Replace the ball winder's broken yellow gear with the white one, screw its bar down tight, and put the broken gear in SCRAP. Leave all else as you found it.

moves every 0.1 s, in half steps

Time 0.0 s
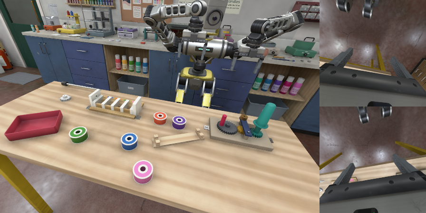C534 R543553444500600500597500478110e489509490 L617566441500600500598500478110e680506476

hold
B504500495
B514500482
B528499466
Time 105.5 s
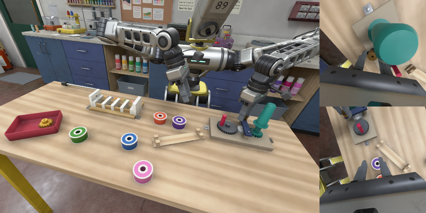C534 R530569365541590484464500407034e448522415 L589589364500600500424500435036e652518397

L500500500500388500500
L500500498500396500500
L500500500500436500500
L500500500500484500464
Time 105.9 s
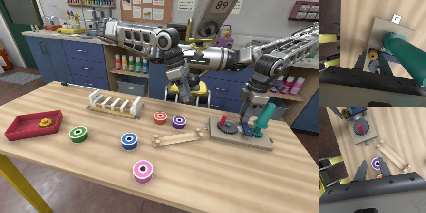C534 R530569365541590484464500407034e448522415 L589589364500600500483500401036e650514398

L500500500500542500500
L500500500500588500500
L500500500500610500500
L500500500500614500500
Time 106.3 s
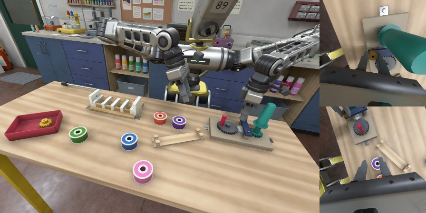C534 R530569365541590484464500407034e448522415 L589589365500600500436500423026e652517397

L500500500500612500500e511526491
L500500498500612500500
L500500498500612500500
L500500498500604500500
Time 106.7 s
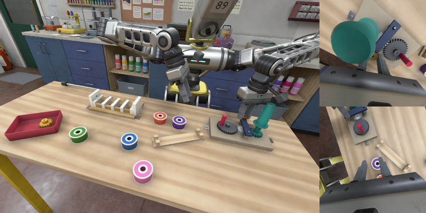C534 R530569365541590484464500407034e448522415 L590589365500600500400500496026e654521396

L500500498500566500500
L498500498500518500510
L498500498500460500500
L498500500500412500500e494490501
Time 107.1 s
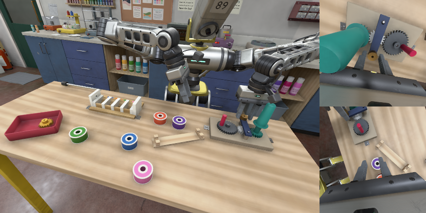C534 R530569365541590484464500407034e447522415 L590589364500600500401500512036e654522396

L498500500500392500500
L498500500500390500500
L498500500500388500500
L500500500500388500500e491482507
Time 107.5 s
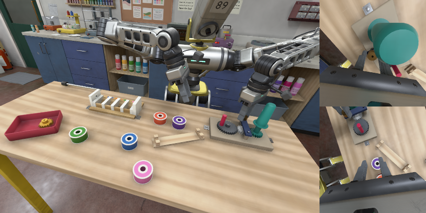C534 R530569365541590484464500407034e447522415 L589589364500600500424500435036e652518397

L500500500500390500500
L500500498500396500500
L498500498500434500500
L500500500500484500465
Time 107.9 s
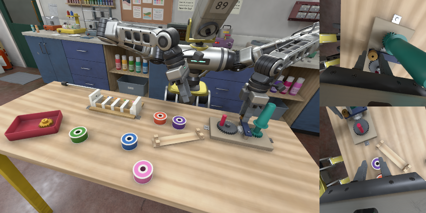C534 R530569365541590484464500407034e448522415 L589589364500600500483500401036e650514398

L500500502500544500500
L500498500500590500500
L500498500500608500500
L500498500500610500500e513526492
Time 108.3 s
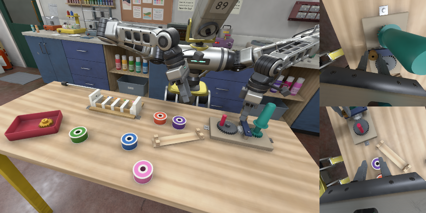C534 R530569365541590484464500407034e448522415 L589589365500600500435500424026e652517397

L500498500500612500500
L500498498500612500500
L500498498500612500500
L500498498500604500500
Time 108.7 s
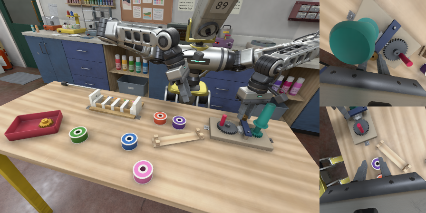C534 R530569365541590484464500407034e448522415 L590589365500600500400500497025e654521396

L498498498500564500500
L498498498500516500510
L496498498498458500500e498498500
L496498498498410500500
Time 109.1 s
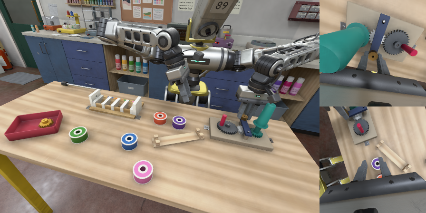C534 R530569365541590484464500407034e448522415 L590589365500600500401500512026e654522395

L496498498500390500500
L496498498500386500500
L496498498498386500500e491482505
L500500500500388500500
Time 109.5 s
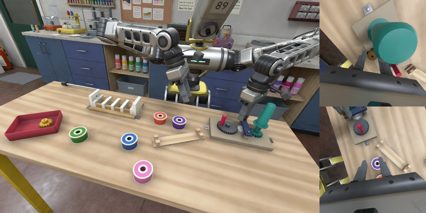C534 R529569365541590484464500407034e447522415 L589589364500600500424500435035e652518397

L500502500500388500500
L498500498500396500500
L500500500500436500500
L500500500500476500500
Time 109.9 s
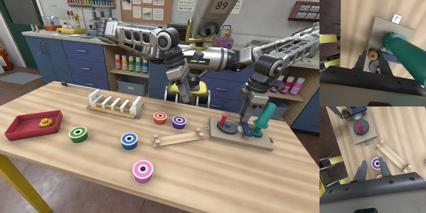C534 R530569365541590484464500407034e448522415 L589589364500600500483500401035e650514398

L500500500
hold
hold
L500500500500530500500
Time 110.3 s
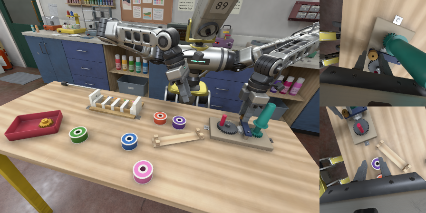C534 R530569365541590484464500407034e448522415 L589589364500600500482500402035e650514398

L502500500500556500500
L502500500500566500500
L500500500500562500500
L500500500500538500500
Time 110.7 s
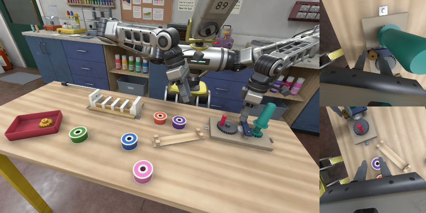C534 R530569365541590484464500407034e448522415 L589589364500600500441500419035e652517397

hold
L500500500500502500500
L500500500500500500465
hold
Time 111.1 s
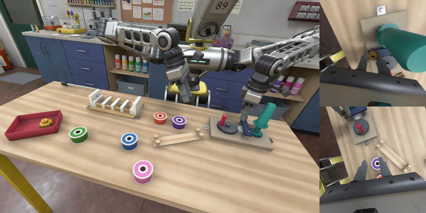C534 R530569365541590484464500407034e448522415 L589589365500600500439500421026e652517397

hold
hold
L500500498500506500500
L500500498500536500500
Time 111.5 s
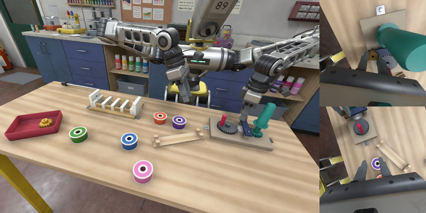C534 R530569365541590484464500407034e448522415 L589589365500600500435500424025e652517397

L500500500500568500500
L500500498500582500500e509520493
L500500498500584500500
L500500498500586500500
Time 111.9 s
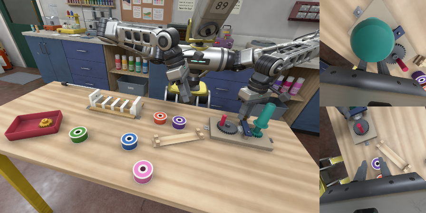C534 R530569365541590484464500407034e448522415 L590589365500600500403500475025e653520396

L500500498500584500500
L500500498500574500500
L500500498500558500500
L500500498500534500500
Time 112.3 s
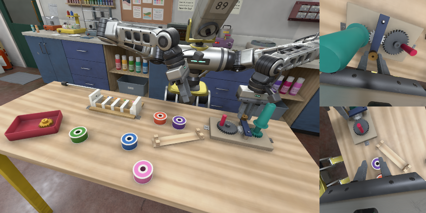C534 R530569365541590484464500407034e448522415 L590589365500600500403500524025e654522396

hold
hold
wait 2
L500500498500500500510
hold
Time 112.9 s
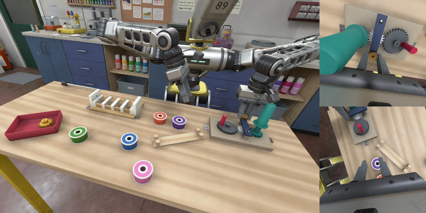C534 R530569365541590484464500407034e448522415 L590589365500600500403500526036e654523396

hold
hold
L498500500500476500500e500502498
L498500500500436500500
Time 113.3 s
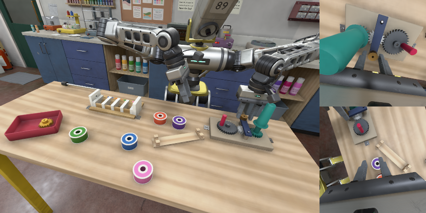C534 R530569365541590484464500407034e448522415 L590589364500600500402500519035e654523395

L500500500500408500500
L498500500500398500500
L498500502500398500500
L498500500500398500500e492486503
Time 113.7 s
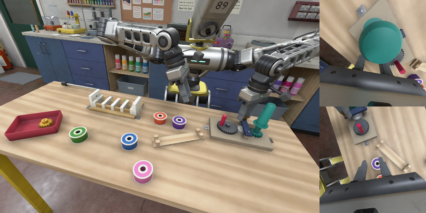C534 R530569365541590485464500407034e448522415 L589589364500600500414500449035e653519396

L500500500500398500500
L500500498500398500500
L498498500500422500500
L498500500500462500500
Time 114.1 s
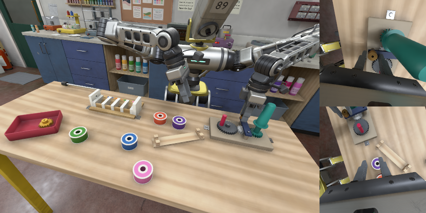C534 R530569365541590484464500407034e448522415 L589589364500600500467500406035e651515398

hold
hold
L500500500500500500465
hold
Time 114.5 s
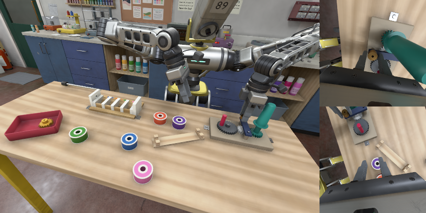C534 R530569365541590484464500407034e448522415 L589589364500600500471500404026e651515398

hold
hold
L500500498500508500500
L500500498500546500500
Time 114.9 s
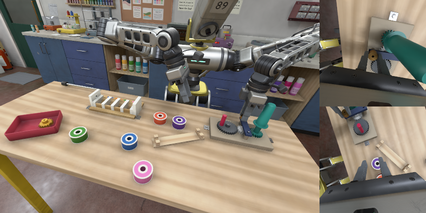C534 R530569365541590484464500407034e448522415 L589589364500600500465500406025e651515398

L500500500500588500500
L502500500500608500500
L502500498500614500500e511526491
L500500498500616500500
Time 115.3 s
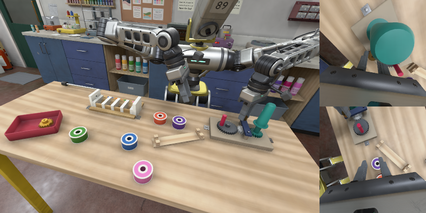C534 R530569365541590484464500407034e448522415 L590589364500600500409500457027e653519396

L500500500500614500500
L500500500500592500500
L500500500500568500500
L500500500500540500500
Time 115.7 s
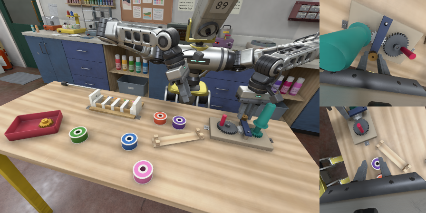C534 R530569365541590484464500407034e447522415 L590589364500600500401500516026e654522395

hold
hold
hold
hold
L500500500500500500515
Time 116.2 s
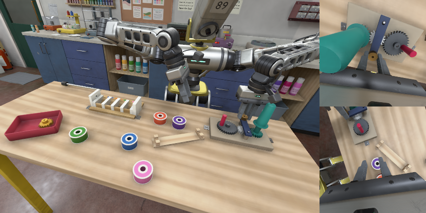C534 R530569365541590484464500407034e447522415 L590589364500600500402500519031e654522395

hold
hold
hold
L500492500500498500500
L500480500500496500500
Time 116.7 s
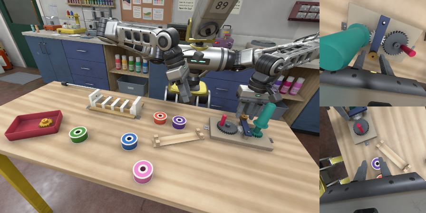C534 R530569365541590485464500407034e448522415 L590588364500600500402500518041e654522395

L498462504500492500500e501492506
L495442509500486500500
L488432517500482500500
L478430529500478500500
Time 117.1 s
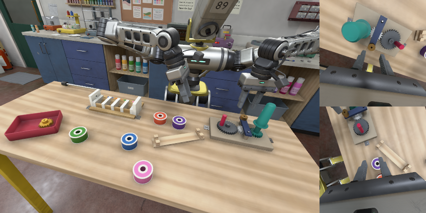C534 R530569365541590484464500407034e448522415 L588575367500600500400500506041e653518398

L473436539500476500519
L472440543500478500500
L475452535500482500500
L483466526500488500500
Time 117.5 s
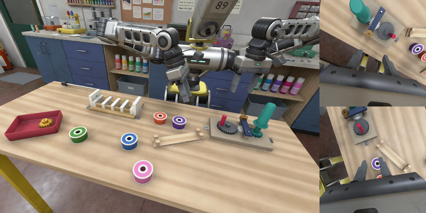C534 R530569365541590484464500407034e448522415 L582563375500600499400500491060e650510401

L490480515502492500500
L495492505
hold
L500500500
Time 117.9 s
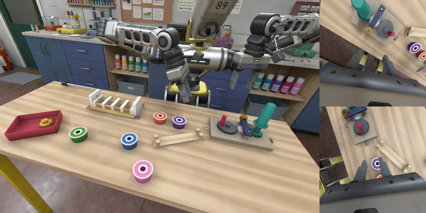C534 R530569365541590485464500407034e448522415 L581561377500600500401500489060e649508402

hold
hold
hold
hold
